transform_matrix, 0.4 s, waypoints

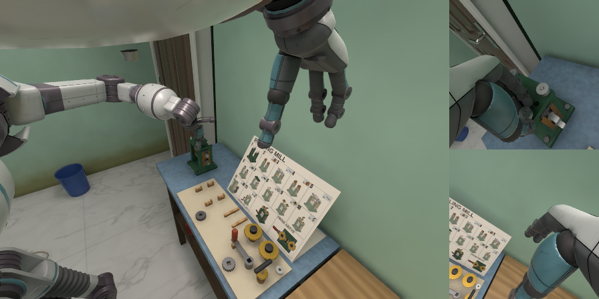R 578 -381 566, 0 0 -100, 100 0 0, 119, tips 21 -14 152, 30 130 154, 6 130 155. L 670 218 185, 0 -1 -100, -51 -86 1, 21, tips 22 -37 153, 34 -78 155, 9 -78 155. Camera 311 -566 721, 46 70 -56, 83 -55 -1
right matrix: -0.001 1.000 0.003 0.578 1.000 0.001 -0.002 -0.381 -0.002 0.003 -1.000 0.566; gripper: 0.119; thumb: 0.021 -0.014 0.152; index: 0.030 0.130 0.154; middle: 0.006 0.130 0.155
left matrix: 0.859 -0.511 0.004 0.670 -0.511 -0.859 -0.010 0.218 0.009 0.007 -1.000 0.185; gripper: 0.021; thumb: 0.022 -0.037 0.153; index: 0.034 -0.078 0.155; middle: 0.009 -0.078 0.155

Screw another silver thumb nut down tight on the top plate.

right matrix: -0.001 1.000 0.003 0.579 1.000 0.001 -0.002 -0.381 -0.002 0.003 -1.000 0.566
left matrix: 0.556 -0.831 0.004 0.670 -0.831 -0.556 -0.002 0.218 0.004 -0.003 -1.000 0.185; gripper: 0.003; thumb: 0.022 -0.048 0.151; index: 0.033 -0.070 0.153; middle: 0.009 -0.072 0.153
